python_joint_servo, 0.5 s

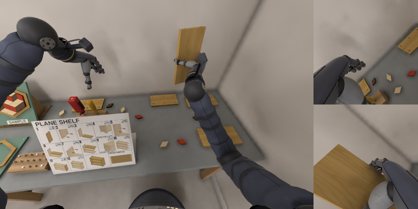R joints 35 12 -28 117 -29 -71 129, 647 -141 440, 91 42 0, 42 -91 0, 96, tips 15 -12 121, 21 118 116, 4 118 116, -13 118 114, -28 112 97. L joints 78 57 -51 109 68 -91 39, 551 269 392, 0 0 -100, -100 10 0, 96, tips 15 12 123, 21 -106 124, 4 -106 125, -13 -107 122, -28 -104 102. Torso joints 784. Base. Head 0 47. Camera 130 0 675, 68 0 -73, 0 -100 0
right.servo_j([0.607, 0.216, -0.492, 2.035, -0.506, -1.231, 2.249])
right.gripper.move(0.096)
right.move_thumb(0.015, -0.012, 0.121)
right.move_index(0.021, 0.118, 0.116)
right.move_middle(0.004, 0.118, 0.116)
right.move_ring(-0.013, 0.118, 0.114)
right.move_little(-0.028, 0.112, 0.097)
left.servo_j([1.356, 0.987, -0.889, 1.907, 1.182, -1.594, 0.675])
left.gripper.move(0.096)
left.move_thumb(0.015, 0.012, 0.123)
left.move_index(0.021, -0.106, 0.124)
left.move_middle(0.004, -0.106, 0.125)
left.move_ring(-0.013, -0.107, 0.122)
left.move_little(-0.028, -0.104, 0.102)
torso.move(0.784)
base.move(0.000, 0.000, 0.000)
head.move(0.001, 0.821)

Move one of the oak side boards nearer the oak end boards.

right.servo_j([0.606, 0.219, -0.490, 2.045, -0.504, -1.235, 2.245])
right.move_thumb(0.017, 0.011, 0.125)
right.move_index(0.021, 0.104, 0.121)
right.move_middle(0.004, 0.114, 0.118)
right.move_ring(-0.013, 0.114, 0.116)
left.servo_j([1.358, 0.984, -0.891, 1.911, 1.177, -1.597, 0.678])
base.move(0.012, -0.001, -0.185)
head.move(-0.001, 0.821)
